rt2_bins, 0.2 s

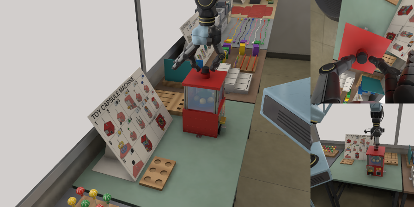R 618 162 297, 0 0 -100, 42 91 1, 36, tips 0 -31 176, 30 125 157, 0 29 178, -30 122 160. Camera -342 672 785, 82 -24 -52, -32 -94 -7

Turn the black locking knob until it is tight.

0 128 128 128 128 128 204 199 128 130 128 128 128 128 128 126 128 128 128 128
